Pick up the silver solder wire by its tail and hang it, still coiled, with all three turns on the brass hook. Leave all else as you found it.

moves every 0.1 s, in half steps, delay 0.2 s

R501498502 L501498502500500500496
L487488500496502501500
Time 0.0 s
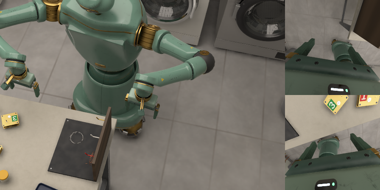C557 R391888498499600501405499532110e349843555 L518874468500600500405500532110e580832505

L466472501492502503494
L439454502487504507500
L418444501482506510495
L405444502480508509500
R500500500 L399450502478508510495
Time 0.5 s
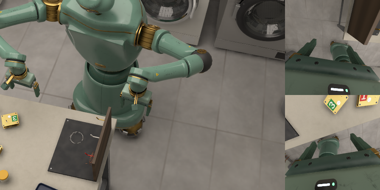C557 R391888498499600501405499532110e349843555 L509868468497600493406499534095e576829503

L393460504479506512500
L391470502479506512496
L389482503479508512500
L387492504479508512496
L387508504479508512500
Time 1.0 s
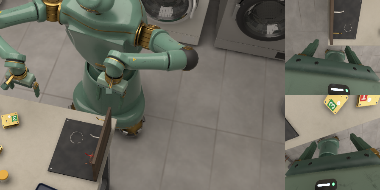C557 R391888498499600501405499532110e349843555 L482857468488596475408498540086e560819498

L391524502477508512500
L404548500475510513500
L422568500474510516500
L444588498474510516500
L465600497477508512500
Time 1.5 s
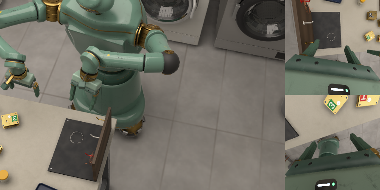C557 R391888498500600501405499532110e349843555 L454864468476588458412499547082e541818492

L480606498479508512500
L487606498479508512500
L492594501482506509500
L494574502486506507500
L496544501491504505500
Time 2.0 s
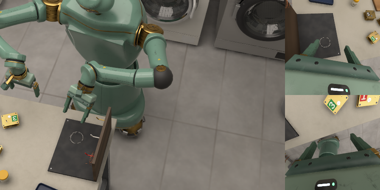C557 R391888498500600501405499532110e349843555 L447887468465576445415499553082e536833484

L500518500
hold
hold
L501500502
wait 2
L501498504
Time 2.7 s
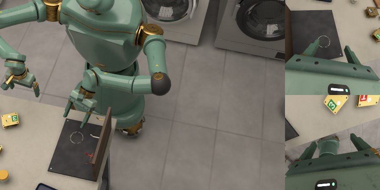C557 R391888498500600501405499532110e349843555 L446898468461571441417500555082e535841482

hold
hold
L499502498500500500476
L495512491
L490524484498500501460
L486534477498500501470
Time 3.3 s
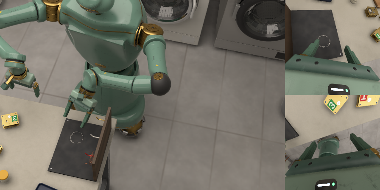C557 R391888498500600501405499532110e349843555 L446898468461571441417500555080e535841482

L483540476500500500484
L485538480
L491530486
L495522493
L499514496
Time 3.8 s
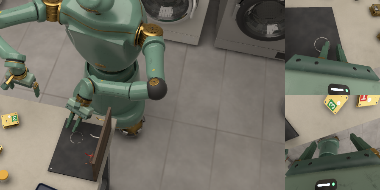C557 R391888498500600501405499532110e349843555 L442907462461571441417500555024e532848480

hold
L500500500
hold
hold
L501498502500500500476
hold
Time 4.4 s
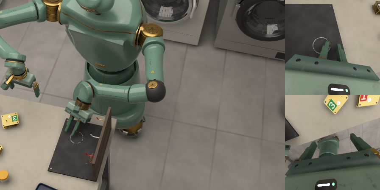C557 R391888498500600501405499532110e349843555 L441910461461571441417500555024e531851480

hold
hold
L499494503498500505500
L497484503495502515500
L491476503493504522500
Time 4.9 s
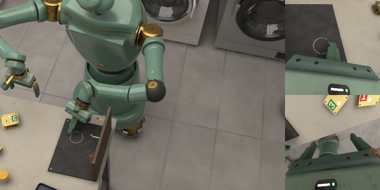C557 R391888498500600501405499532110e349843555 L441910461461571441417500555000e531851480

L486470503492504526500e523514500
L479466505492504530500e517518500
L472464506490506533500e515524501
L469466509500508530500
L469466509512510523500
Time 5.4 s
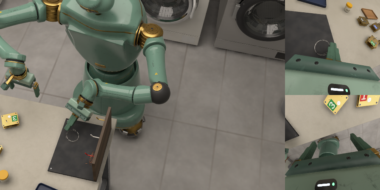C557 R391888498500600501405499532110e349844555 L437903462445556438420485558000e536854480

L472468510524514513500
L478466510528520501500
L487464511528524490500
L493464511526526483500
L499464509520526478500
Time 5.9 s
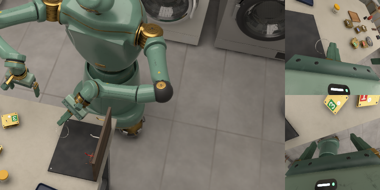C557 R391888498500600501405499532110e349843555 L430895464432558455430466563000e539852480

L503464509514526474500
L510462509510528473500
L514464510505530473500
L520466508503530473500
L522468509499530473500
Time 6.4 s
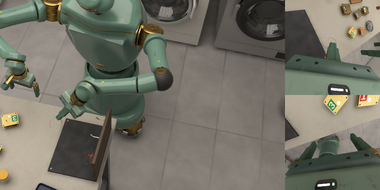C557 R391888498500600501405499532110e349843555 L431887466437575478438470573000e537835484

L525468506495532474500
R501498502 L529470505491532475500
L535472503489530476500
L537472502486530479500
L539474501485532480500
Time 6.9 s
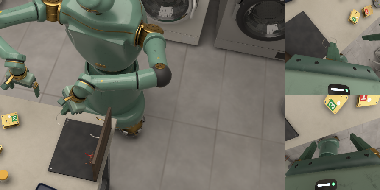C557 R391888498500600501405499532110e349843555 L438878467453588492458486590000e535830485

L540476501485532482500
L540478499484532484500
L541480496483532487500
L543482496481532488500
L545484495481534490500e528494507
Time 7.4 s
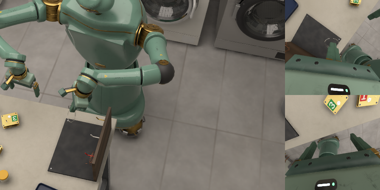C557 R391888498500600501405499532110e349843555 L448871467465593490485504599000e537827487

L545488495480534490500
L545492495480534492500
L539494495485528493500
L528496494490520495500
L514498497492512496500
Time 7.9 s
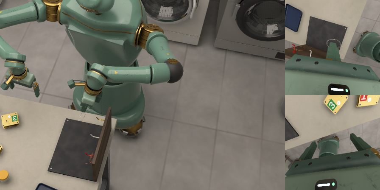C557 R391888498500600501405499532110e349843555 L459868465469594484516522596000e546827488

L506500500
hold
hold
hold
hold
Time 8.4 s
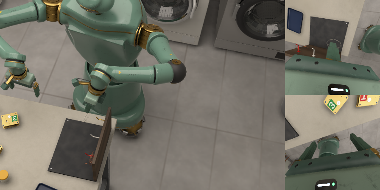C557 R391888498500600501405499532110e349843555 L462868464470594482524526594000e549828489

hold
hold
L512500498500498500500
L526500495500494500500
L537500491500490500500
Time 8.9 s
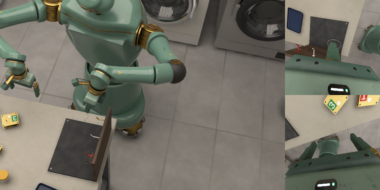C557 R391888498500600501405499532110e349843555 L462868464470594482523526594000e549828489

L543502489500490500500
L545508489500490500500
L541512490500490500500
L530518494
L516522498502496499500
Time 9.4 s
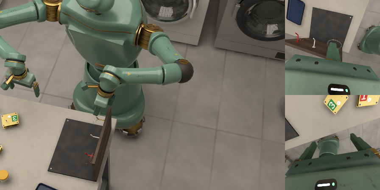C557 R391888498500600501405499532110e349843555 L471869462471593480516526595000e557830491

L506520500
L503514501
L503508501
hold
hold
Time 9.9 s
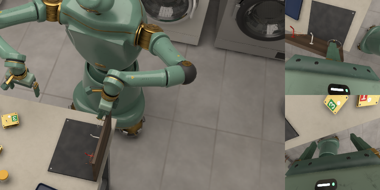C557 R391888498500600501405499532110e349843555 L475874461472594480513525596000e560833491

hold
hold
L500498500498500501520
hold
L501498502500500500500
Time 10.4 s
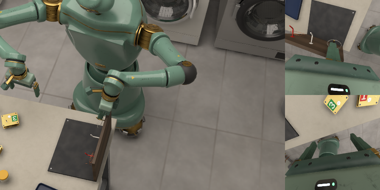C557 R391888498500600501405499532110e349843555 L475874461472594480513525596000e560833491

hold
hold
L501490502
L501478504500500500511
L498462507
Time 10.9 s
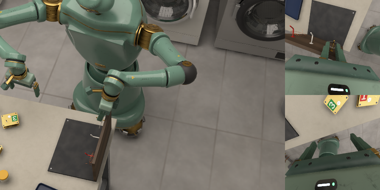C557 R391888498500600501405499532110e349843555 L475874461472594479513525596020e561833491

L493450511500500500519
L479442514
L464440517500500500510
L461448516
L470460512
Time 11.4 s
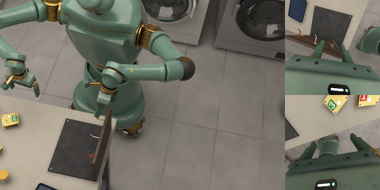C557 R391888498499600501405499532110e349843555 L473863463472594479513525596060e558828492

L484476508e483478506
hold
hold
hold
hold
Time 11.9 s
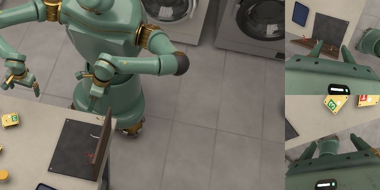C557 R391888498500600501405499532110e349843555 L467856465472594479513525596060e551821493

hold
hold
hold
hold
hold
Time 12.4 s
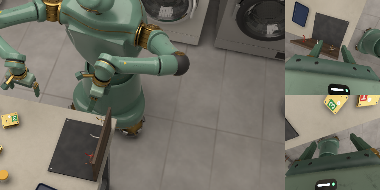C557 R391888498500600501405499532110e349843555 L467856465472594479513525596060e551821493

hold
hold
hold
hold
hold
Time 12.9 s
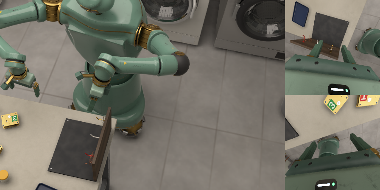C557 R391888498500600501405499532110e349843555 L467856465472594479513525596060e551821493

hold
hold
hold
hold
hold
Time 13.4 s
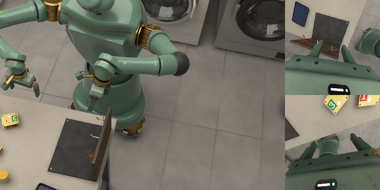C557 R391888498500600501405499532110e349843555 L467856465472594479513525596060e552821493

hold
hold
hold
hold
hold
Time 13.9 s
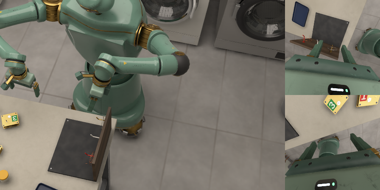C557 R391888498500600501405499532110e349843555 L467856465472594479513525596060e552821493

done
